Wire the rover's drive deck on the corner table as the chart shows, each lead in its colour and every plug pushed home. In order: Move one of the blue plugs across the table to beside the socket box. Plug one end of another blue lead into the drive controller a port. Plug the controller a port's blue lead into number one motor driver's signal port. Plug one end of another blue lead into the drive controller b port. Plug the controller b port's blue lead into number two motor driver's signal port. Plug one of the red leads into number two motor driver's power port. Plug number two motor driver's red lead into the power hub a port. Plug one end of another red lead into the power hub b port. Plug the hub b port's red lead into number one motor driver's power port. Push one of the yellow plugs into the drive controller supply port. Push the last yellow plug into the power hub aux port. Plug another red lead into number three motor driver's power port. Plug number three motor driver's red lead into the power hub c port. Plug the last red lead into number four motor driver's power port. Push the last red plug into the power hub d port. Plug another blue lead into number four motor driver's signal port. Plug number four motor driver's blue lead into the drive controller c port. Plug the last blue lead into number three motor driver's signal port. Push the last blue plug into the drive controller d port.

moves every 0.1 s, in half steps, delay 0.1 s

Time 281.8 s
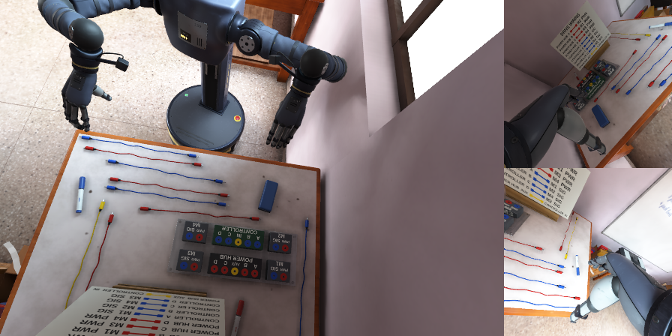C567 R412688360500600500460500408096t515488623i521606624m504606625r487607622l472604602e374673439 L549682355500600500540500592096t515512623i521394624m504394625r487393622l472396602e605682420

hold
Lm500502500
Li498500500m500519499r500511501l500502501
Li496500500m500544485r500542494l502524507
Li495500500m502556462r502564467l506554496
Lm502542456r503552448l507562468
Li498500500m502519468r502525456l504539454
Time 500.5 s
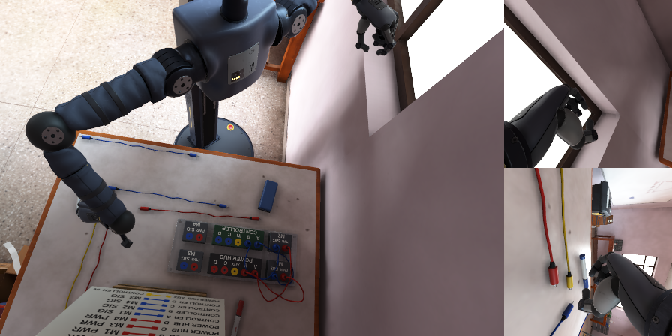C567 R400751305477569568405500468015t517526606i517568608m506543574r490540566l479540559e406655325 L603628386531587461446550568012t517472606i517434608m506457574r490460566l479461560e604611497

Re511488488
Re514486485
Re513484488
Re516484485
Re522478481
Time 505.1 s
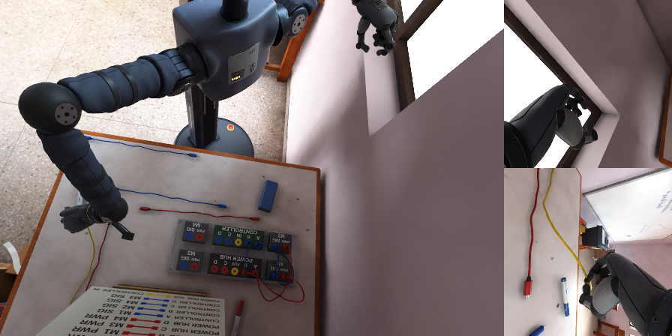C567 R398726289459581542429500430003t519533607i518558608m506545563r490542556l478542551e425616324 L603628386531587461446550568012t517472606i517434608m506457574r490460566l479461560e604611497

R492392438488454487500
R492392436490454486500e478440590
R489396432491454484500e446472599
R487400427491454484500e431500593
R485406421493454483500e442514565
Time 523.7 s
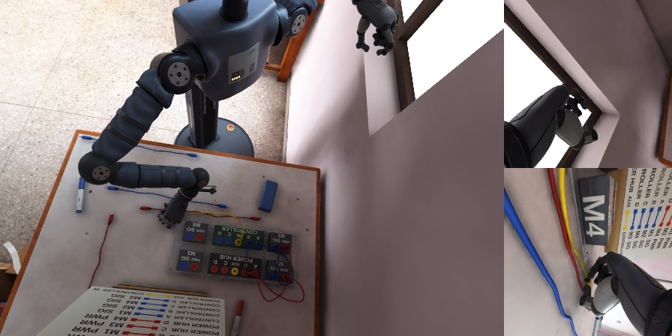C567 R457762298428569499501500400005t517533606i518561608m507543575r490540566l478539560e423685315 L604628386531587461446550568012t517472606i517434608m506457574r490460566l479461560e604611497

Rt501500500
Rt501502499i500497499m500500499l501500499
Rt502510495i502490494m500500497r500501498l501501498
Rt502517491i503484490r500500497l501500497
Rt503518490i504483489m500500497
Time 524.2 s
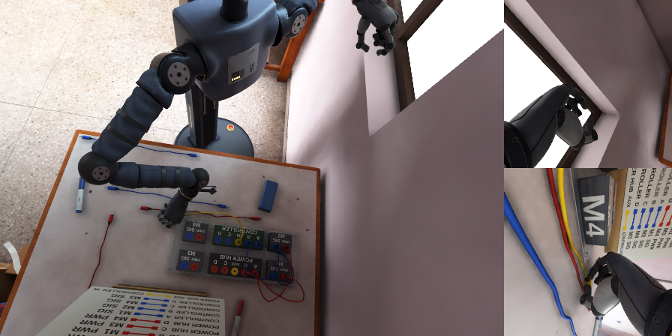C567 R457762298428569499501500400002t517534606i518559607m507544573r490540565l479539559e423685315 L603628386531587461446550568012t517472606i517434608m506457574r490460566l479461560e604611497

Rm500500497r500500497l500500497
Rm500500497r500500497
Rm500500497l501500498
Rm500500497r500500497l501501498
hold
R500492500i504482489m500500497r499500497l500500498
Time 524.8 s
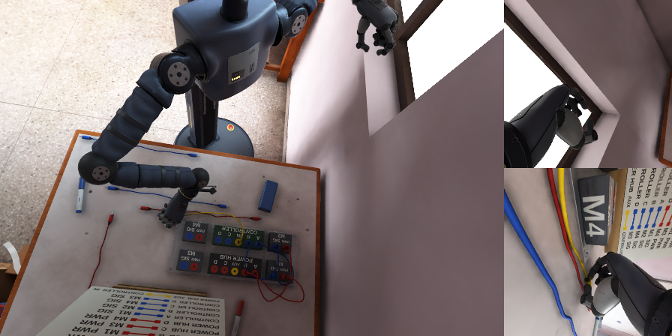C567 R457762298428569499501500400002t517534606i518559608m507544568r491540561l479539555e423685315 L604628386531587461446550568012t517472606i517434608m506457574r490460566l479461560e604611497

R501476502m500500497r499501498l500500498
R509460504503500497500t502516491i503484490m500500497r500501498
R523448506506498492500t501512494i502488493m500501498r500501498l500501498
R547432511510496483500t501508496i502491496m500501498r500501498
R570420517514496477500
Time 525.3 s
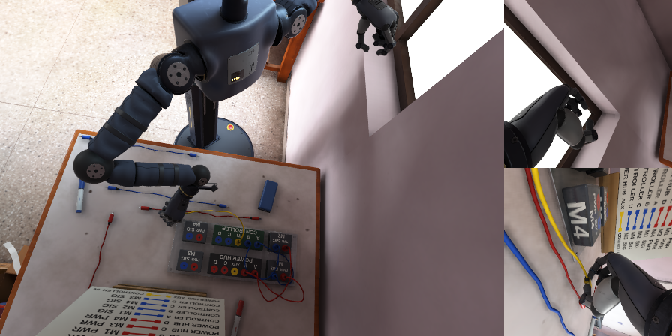C567 R460752299431572501502503400002t518534606i518558608m507544563r490541557l479541551e421680315 L603628386531587461446550568012t517472606i517434608m506457574r490460566l479461560e604611497

R582418518515496473500t501509495i502490495r499502499l500501499
R589424514516496470500t501511494i501489493e522482481
R596432508516496470500t501513493i501487492l500501500e533488476
R601438504514498469500t501515491i503486491e542496473
R606444498513500467500t502517490i503484489
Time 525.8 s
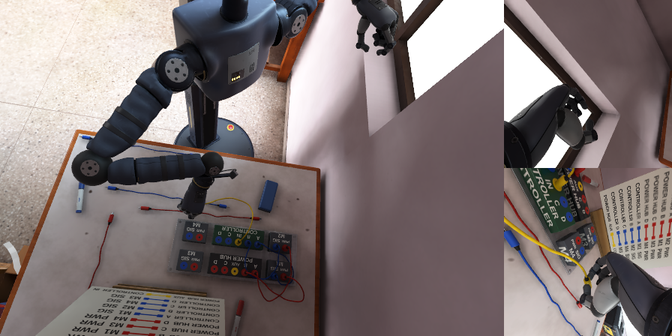C567 R484733303452587509509515402002t518534606i523557608m507545562r490543556l478542551e427676310 L603628386531587461446550568012t517472606i517434608m506457574r490460566l479461560e604611497

R606448492513500467500t502512494i497488492r500501500
R605452482511502466500t503508497i500491495m500501500r500501499
R607456475508504464500
R605460465508508464500t503509496i499491494
R602464458508510462500t502511494i500489493
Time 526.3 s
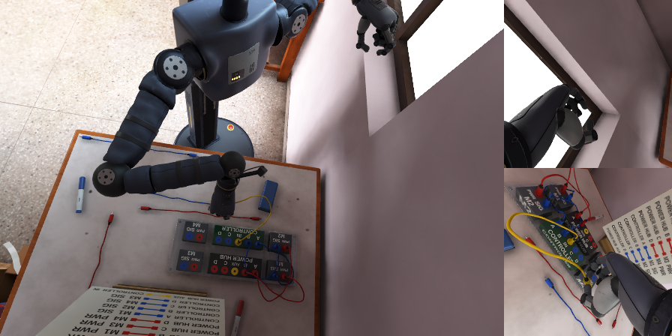C567 R514720299481596519513522403003t517534606i520558609m507546562r490543555l478542551e441678303 L603628386531587461446550568012t517472606i517434608m506457574r490460566l479461560e604611497

R596470443505510459500t502513493i501487492r500500501
R588474429502512458500t502515492i503486491e521502494
R564482411499516454500t502517490i503484489
R540490395496518451500t503518490i500483488
R508506385494520452500t503519489i504483488
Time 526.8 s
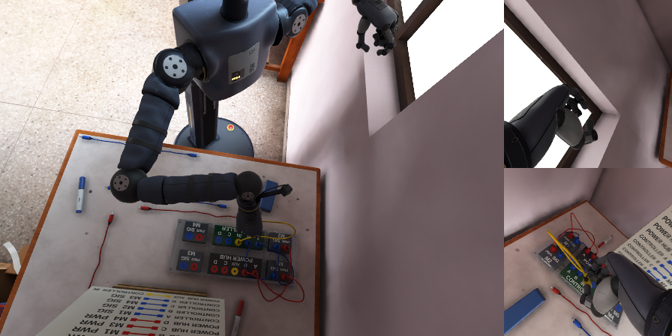C567 R537713283516596523511522403003t518534607i518558608m507546562r490543556l478542551e447679302 L604628386531587461446550568012t517472606i517434608m506457574r490460566l479461560e604611497

R484520386492520450500
R459540395488522451500t502519488
R444558408485522454500
R438578431481522462500
R442592450481520470500
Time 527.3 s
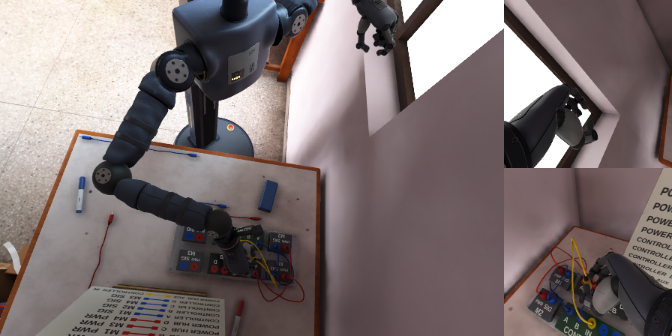C567 R533721253561579507499510401003t519534607i518558608m507546562r490543556l478542551e429684311 L603628386531587461446550568012t517472606i517434608m506457574r490460566l479461560e604611497

R458594477484514482500e472528527
R475586493488510493500
R490568501
R497548503t501517490i503485490r500500499
R498522501498502501500t500513492i502488492
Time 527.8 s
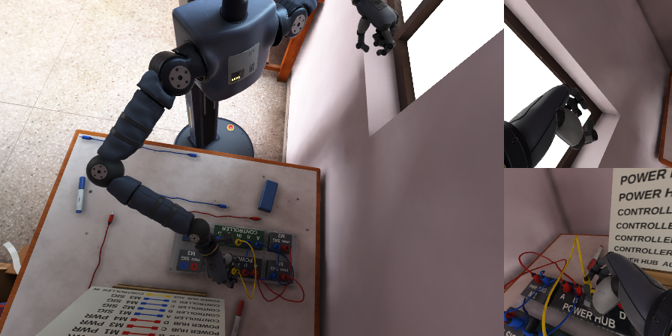C567 R526742248570571493490501401003t519534607i518558608m507546562r490543556l478542551e427692316 L604628386531587461446550568012t517472606i517434608m506457574r490460566l479461560e604611497

R498506501t500509495i502492495
hold
Ri500492495
hold
hold
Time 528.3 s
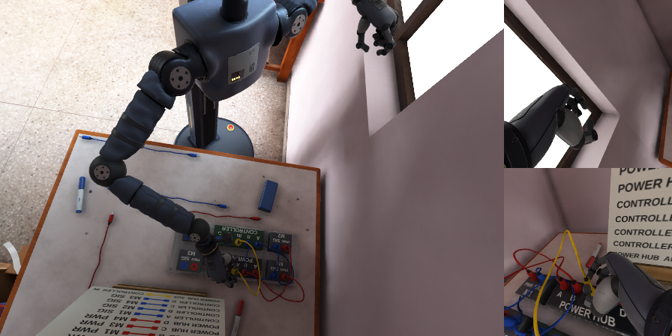C567 R525744248570571492489500401003t518534606i519558608m507546562r490543556l478542551e427693316 L603628386531587461446550568012t517472606i517434608m506457574r490460566l479461560e604611497

hold
hold
hold
R500502500
R498510501
R499520502
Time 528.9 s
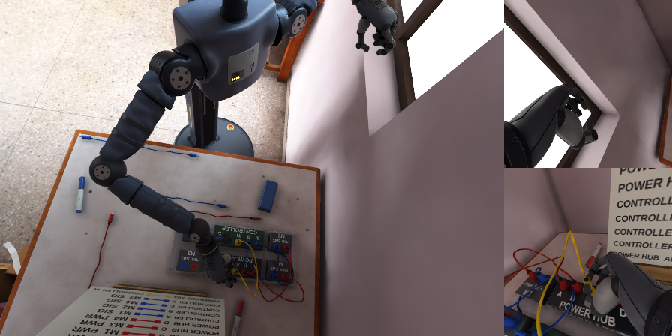C567 R525745248569572492489500401003t518534606i519558608m507546562r490543556l478542551e427693316 L603628386531587461446550568012t517472606i517434608m506457574r490460566l479461560e604611497

R499522502
R500518500
hold
hold
hold
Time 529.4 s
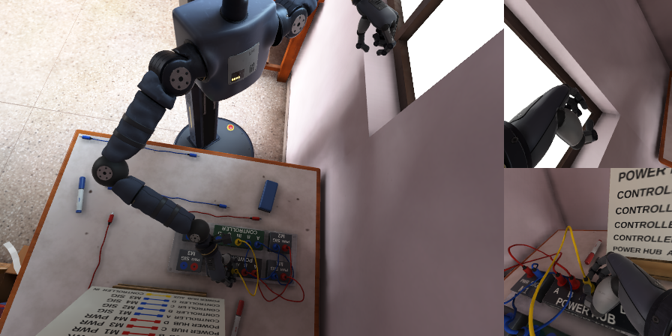C567 R525748248570571492489500401003t518534606i519558608m507546562r490543556l478542551e428695317 L603628386531587461446550568012t517472606i517434608m506457574r490460566l479461560e604611497

R499502502
R497506503
R497508503t501509495i501491494
R499510502t501511494i501489493
R500512500t501513493i502487492
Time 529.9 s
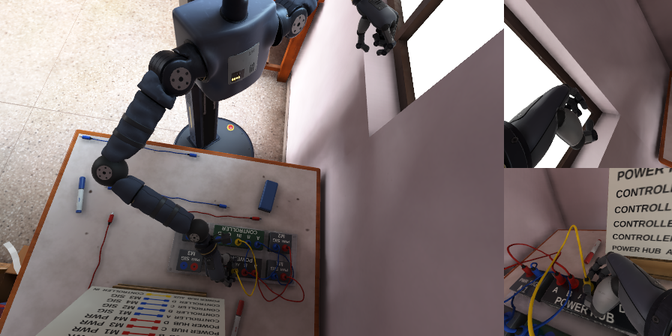C567 R525749248570571492489500401003t518534606i519558608m507546562r490543556l478542551e427695317 L603628386531587461446550568012t517472606i517434608m506457574r490460566l479461560e604611497

R500512500t501515492i503486492
R499512502t501516491i503484491
R499512502t501518490i503483489
R499512504
R501514504
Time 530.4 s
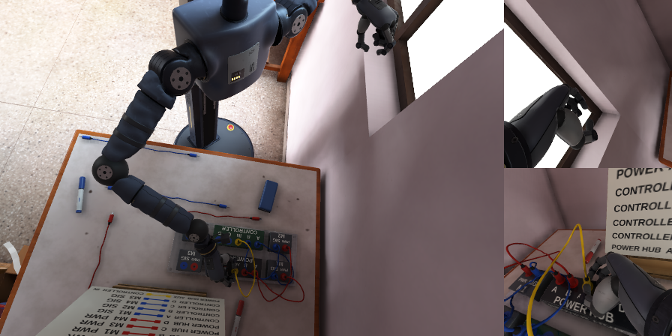C567 R524749248570571492489499401003t519534606i519558608m507546562r490543556l478542551e427696317 L603628386531587461446550568012t517472606i517434608m506457574r490460566l479461560e604611497

R503514503
R502514501
hold
R501514502
hold
hold
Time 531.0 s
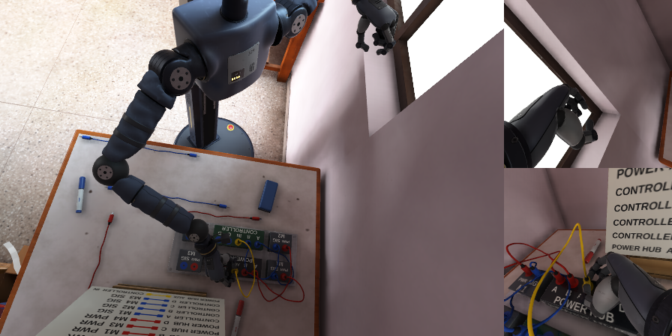C567 R525750248570571492489499401003t519534606i519558607m507546562r490543556l478542551e428696317 L603628386531587461446550568012t517472606i517434608m506457574r490460566l479461560e604611497

R499508502
R498504501
R496506501
R496508501
R498508499
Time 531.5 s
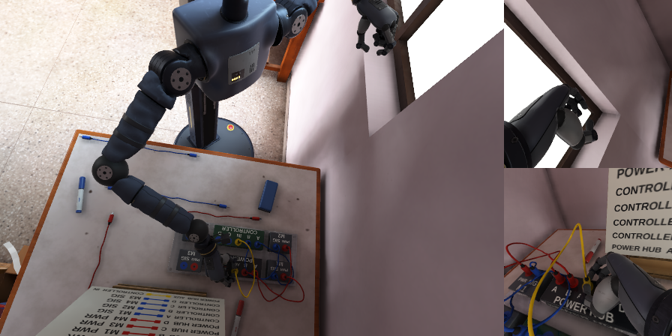C567 R524749248570571492489500401003t519534606i519558608m507546562r490543556l478542551e427696317 L604628386531587461446550568012t517472606i517434608m506457574r490460566l479461560e604611497

R499510498
R502512499
hold
R501512502
R499512504
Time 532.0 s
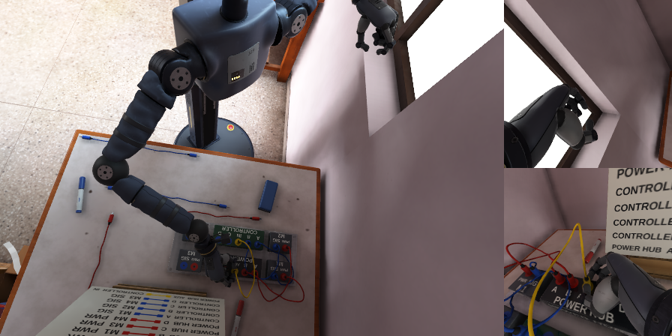C567 R525750248570571492489499401003t519534606i519558608m507546562r490543556l478542551e428696317 L603628386531587461446550568012t517472606i517434608m506457574r490460566l479461560e604611497

R497514503
R494514502
R496514501
R498514501
hold
hold
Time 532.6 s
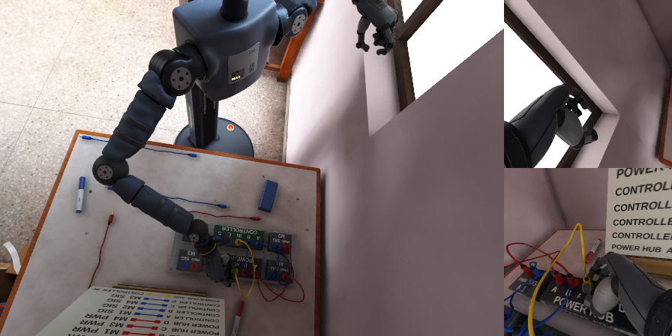C567 R524750248570571492489499401003t519534606i519558608m507546562r490543556l478542551e427696317 L604628386531587461446550568012t517472606i517434608m506457574r490460566l479461560e604611497

hold
R500510500t500510495i502491495
R500506500t500500501i500499500
R500502500500500500500t500498500i500501500
R500500500t500496501i499503500
Rt500496501i499504500
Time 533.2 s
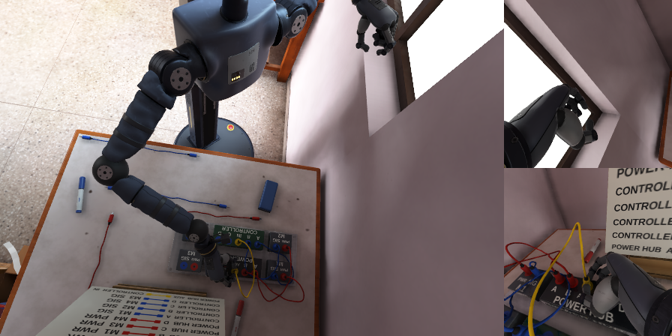C567 R524750248570571492489500401005t519533607i519559608m507546562r490543556l478542551e427696318 L603628386531587461446550568012t517472606i517434608m506457574r490460566l479461560e604611497

Rt500497500
R500496500t499499499i499503500m500499505r500499502l500499501
R501494502m500498507r500498506l501498505
R502492501m500499508r500498505l500498504
R502494499m499499507r500497504l501498506
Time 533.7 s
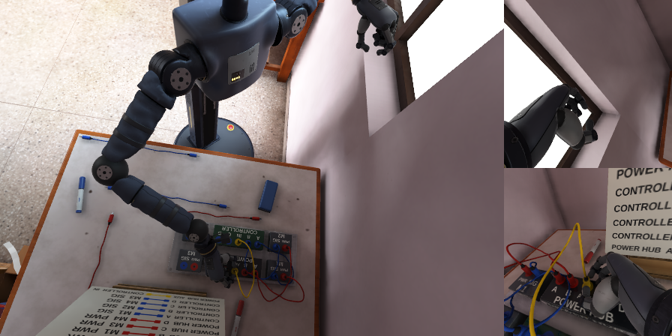C567 R524749248570571492489499401009t518530606i518564608m507544566r490542558l478541552e427696318 L603628386531587461446550568012t517472606i517434608m506457574r490460566l479461560e604611497

R502494499502500501500r500499505
R500494500m500500503l501499504
R500494500
Rr500500502
Rm500500501r500500501
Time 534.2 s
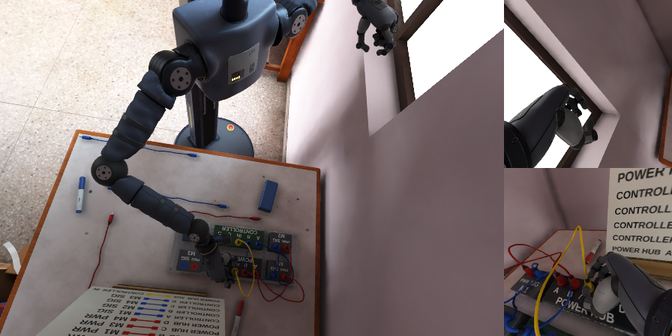C567 R525748248569572493489501401009t518530606i518564608m506544573r490540565l479539559e427695317 L604628386531587461446550568012t517472606i517434608m506457574r490460566l479461560e604611497

hold
Rt499504500i500496500
Rt499505500i500495500
R500502500i501495500
Ri501495500
Rt500497500i500499500
Rt501504497i501494496m500500498r500501499l500501499
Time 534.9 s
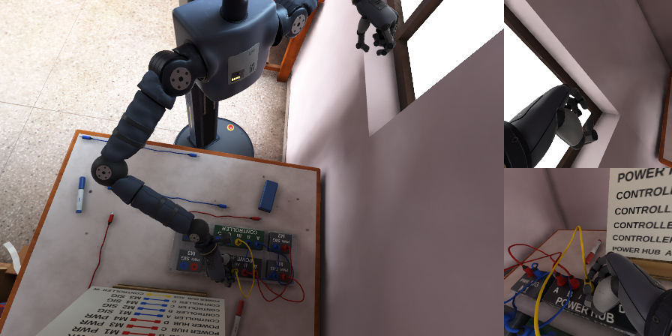C567 R525748248569572493489500401003t517534606i518560608m506543574r490540566l479539559e427695317 L603628386531587461446550568012t517472606i517434608m506457574r490460566l479461560e604611497

Rt502512493i502488492m500500497r500500497l500500498
Rt502517491i503484490m500500497l501500497
R501502502m500500497r500500497l501500497
R501504502t502517491i504482490m500500497r500500497
R501508502i503482489m500500497r500500497l501500498
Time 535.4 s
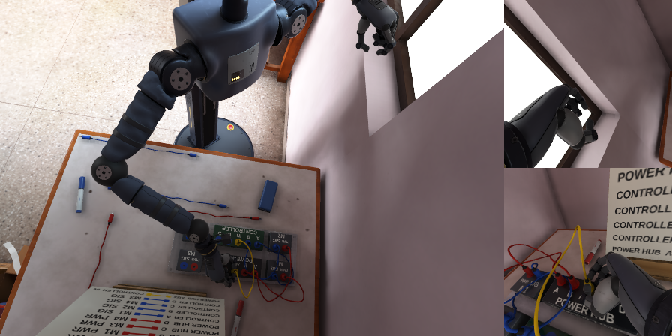C567 R525748248569572493489500401002t518534606i519558608m507544570r490540562l479539556e427695317 L603628386531587461446550568012t517472606i517434608m506457574r490460566l479461560e604611497

R501512502m500500497r500500497l500500498
R501516502t502517490m500500497l500500498e502500499
R500518500m500500497r500501497l500500498
R498518501
R499518502m500500497l500501498
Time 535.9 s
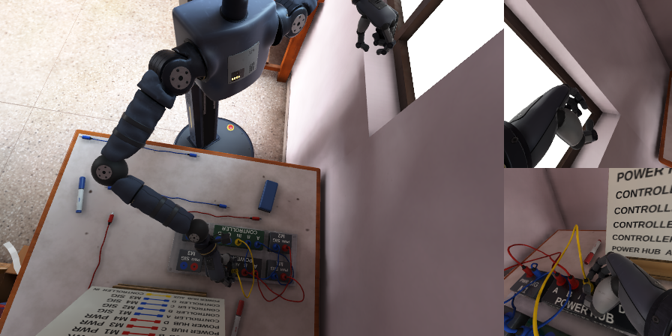C567 R525749248570571492489500401002t519534606i519558608m507544566r490540558l479539553e428695317 L603628386531587461446550568012t517472606i517434608m506457574r490460566l479461560e604611497

R499516504
R500516506m500501498r499501499
R502516506
R503516503t500517490l500501499
Rr500501499
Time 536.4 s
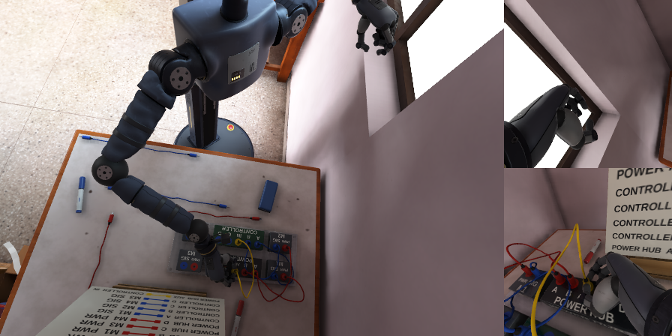C567 R525749248570571492489500401002t519534606i519558608m507544563r490541557l479540552e428695317 L603628386531587461446550568012t517472606i517434608m506457574r490460566l479461560e604611497

R501516502
hold
hold
R501520502t500510495i502490495
R501524502t500501500i500499500
R501522504t500499500i500501500
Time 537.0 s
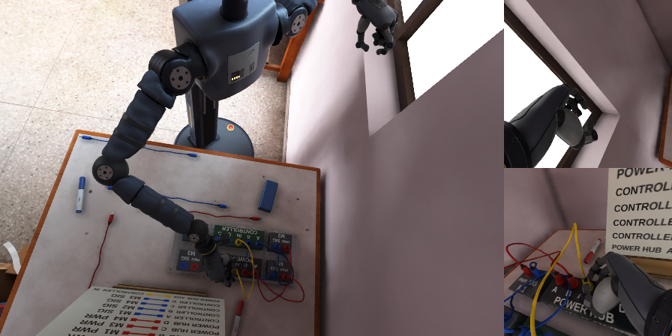C567 R524750248570571492489500401002t519534606i519558608m507545563r490542556l478541551e428696317 L603628386531587461446550568012t517472606i517434608m506457574r490460566l479461560e604611497

R503510503t500496501i499503500
R503498503t500495501i499504500
R497482503t500494501i499507500m500499502r500499502l500499502
R482458501t499497500m500499506r500499504l500499503
R464438504m500499508r500497504l500498506
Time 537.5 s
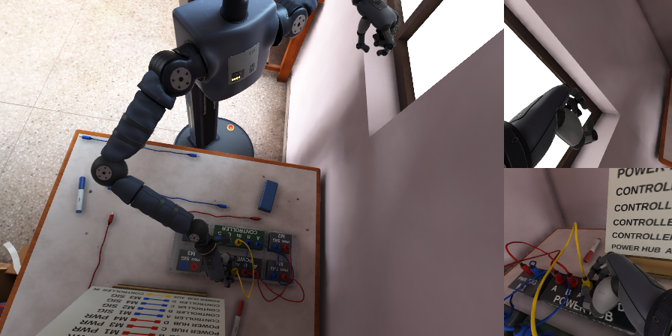C567 R523747248569572493489500401011t519528607i518565608m507544565r490541558l478540552e425693317 L604628386531587461446550568012t517472606i517434608m506457574r490460566l479461560e604611497

R452418506m500499507r500499506
R448402507500502500500t499500500m500500505
R456394507501510512500m500500503l501500502
R468400511505520524500m500501502r500500502l501500502
R462402519508528533500r500500502
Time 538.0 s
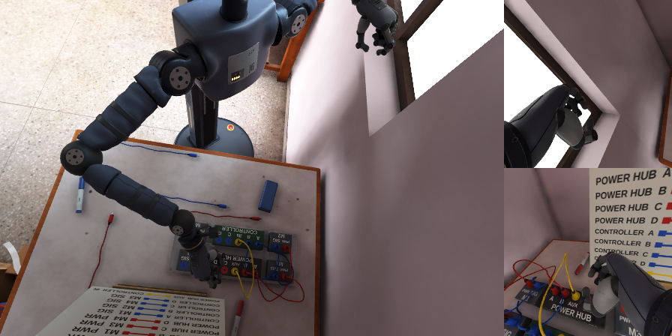C567 R511722250562577488481500402012t518528607i518566608m507543573r490540564l479539558e415675318 L603628386531587461446550568012t517472606i517434608m506457574r490460566l479461560e604611497

R447408526511534538500r500500502l500500502
R425428534514536542500
R406456542518536541500
R393480546519536538500
R389500547521536536500
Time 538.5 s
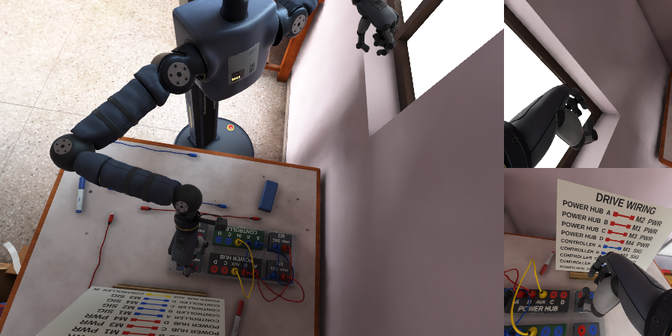C567 R488707260528595485451500413012t518528607i518566608m507544574r490540566l478539560e412667319 L603628386531587461446550568012t517472606i517434608m506457574r490460566l479461560e604611497

R387512548523534535500
R387518548526534532500
R387518549528534531500
R385520550529534529500
R385522548531534526500
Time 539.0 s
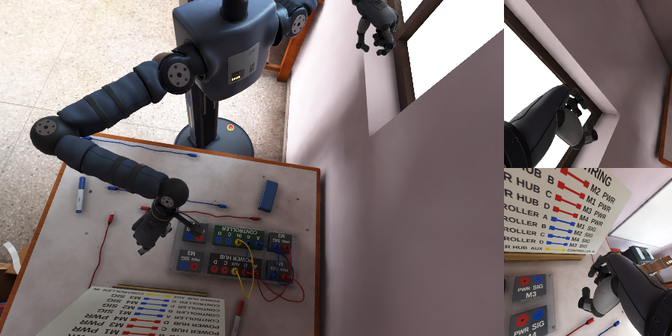C567 R457711273498600503426500433012t518528607i518566608m507544574r490540566l478539560e406656326 L604628386531587461446550568012t517472606i517434608m506457574r490460566l479461560e604611497

R386526546533536526500
R392538544534536525500e488482516
R398552542536536523500e494494508
R409570537537536520500e504514493
R418586532539536518500
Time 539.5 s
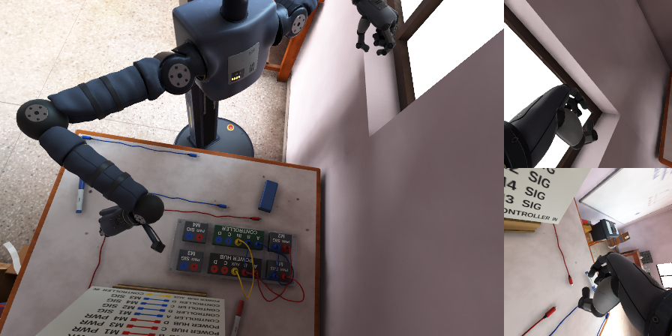C567 R429722286484592537408500460012t518528607i518566608m507544574r490540566l478539560e403652329 L603628386531587461446550568012t517472606i517434608m506457574r490460566l479461560e604611497

R431600526539534514500
R438604524536534510500
R448594521532530509500
R458578519527524507500
R468558513520516503500
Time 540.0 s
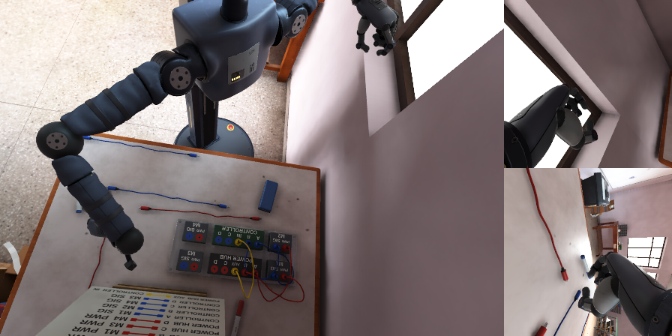C567 R415745293491575566401500486012t518528607i518566608m507544574r490540566l478539560e408664324 L603628386531587461446550568012t517472606i517434608m506457574r490460566l479461560e604611497

R480538510513510500500
R489518505506506500500
R496506501501502502500
hold
hold
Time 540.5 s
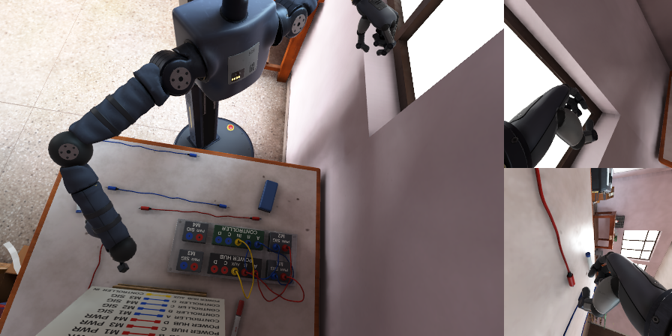C567 R411752295495569572400499494012t518528607i518566608m507544574r490540566l478539560e411671321 L603628386531587461446550568012t517472606i517434608m506457574r490460566l479461560e604611497

R501514498499494498500
R503530495499490498500
R503536497
R499532498498496501500
R500526500
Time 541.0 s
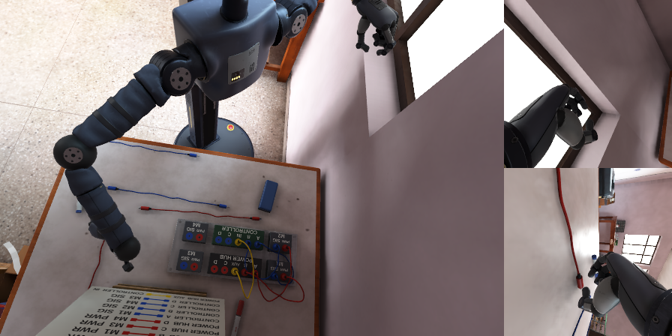C567 R411758294492569572401500489012t518528607i518566608m507544574r490540566l478539560e413675321 L603628386531587461446550568012t517472606i517434608m506457574r490460566l479461560e604611497

R500518500
R500514500
R500510500
R500506500
hold
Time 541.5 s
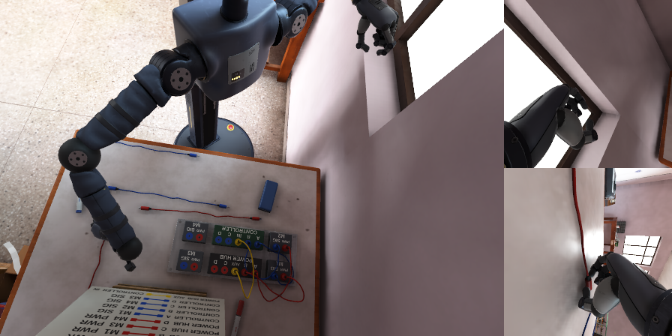C567 R411762294492570571401500488012t517528606i518566608m507544574r490540566l478539560e414678320 L604628386531587461446550568012t517472606i517434608m506457574r490460566l479461560e604611497

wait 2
Rt501504500i500496500
R500504500t501505500i500495500
hold
Ri501495500
Ri501495500
Rt501501500
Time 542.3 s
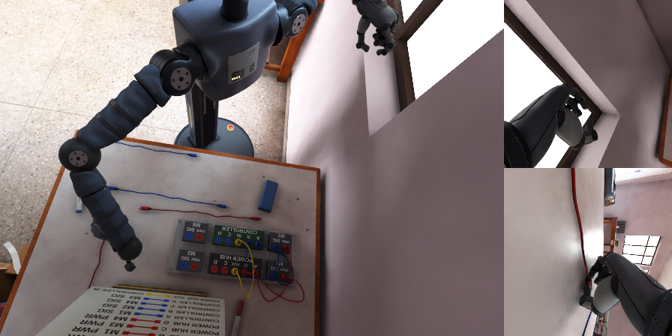C567 R411762294491570571401500488005t517533606i518561608m507544574r490540566l478539560e414678320 L604628386531587461446550568012t517472606i517434608m506457574r490460566l479461560e604611497

Ri500499500
Rt501505497i501494497m500500499r500500499l501500499
Rt502512493i503488493m500500497r500500497l501500497
Rt502516491i503484490
Rm500500497r500500497l501500497
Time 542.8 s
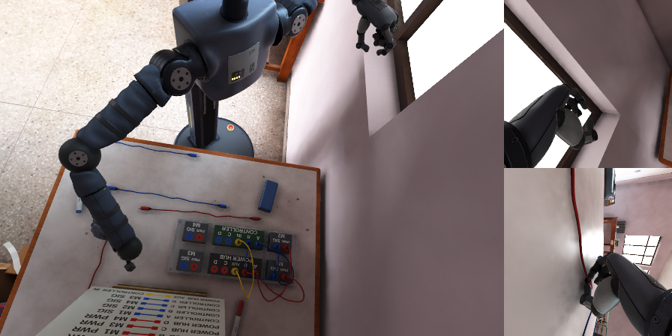C567 R411762294491570571401500488003t517534605i519559607m507544573r490540565l479539559e414678320 L604628386531587461446550568012t517472606i517434608m506457574r490460566l479461560e604611497

Rt502517491i501484491m500500497r500500497l501500497
Rm500500497
Rm500500497r500500497l500500498
Rt503517490m500500497r500500497l500500498
R501492504
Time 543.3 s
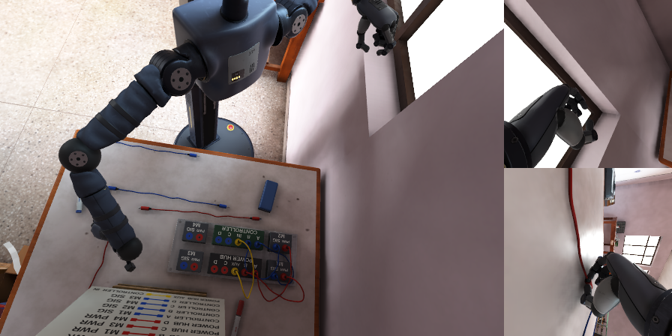C567 R411762294491570571401500488002t517534606i518559607m507544567r490540560l479539554e414678320 L604628386531587461446550568012t517472606i517434608m506457574r490460566l479461560e604611497

R501478502m500500497r500501498l500501498
R498460499494500500500t503514492i503486493m500500497
R498450499483498499500t502510494i502491495r499501498
R496436499466496499500t501508496i501493497m500501498r499501498l500501499
R493424498454496499500t500508495
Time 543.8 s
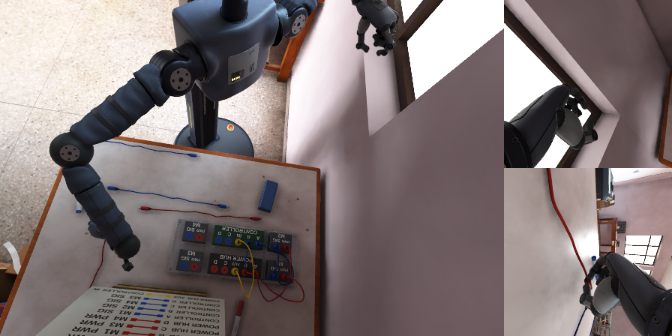C567 R410753294491576565401499487002t518534607i518558607m507544563r490541557l479540552e408665324 L603628386531587461446550568012t517472606i517434608m506457574r490460566l479461560e604611497

R491410496447494497500t501511493i502491495r500502499l500501499
R488402495445492497500t501513492i502489494l500501499
R488390493449492496500t501514492i502487493l500501500e474382576
R485382492455492496500t501516491i503486492
R481378493462492497500t502518489i503484490
